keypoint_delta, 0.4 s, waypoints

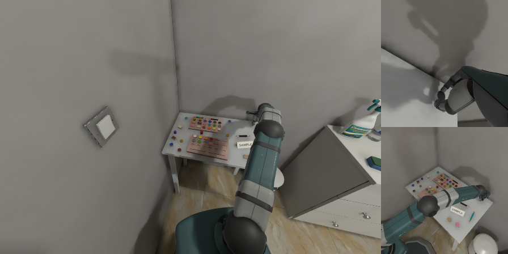R 496 657 753, 0 100 0, 46 0 89, 11, tips 15 28 124, 16 64 125, 7 44 71. Base. Camera 687, 0 68 73, 100 0 0

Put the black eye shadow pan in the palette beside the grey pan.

R436478472506501510494501492t501510498i501492498m500500495 B500500500
